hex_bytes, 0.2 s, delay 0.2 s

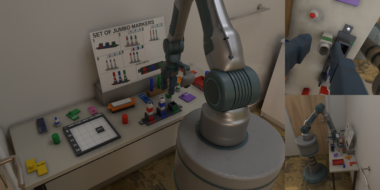R 128 695 1026, 0 100 0, 60 0 -80, 40. Base. Camera 784, -1 57 82, 100 2 0

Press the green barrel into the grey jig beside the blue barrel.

7FE7F883C8008008008D8800800800
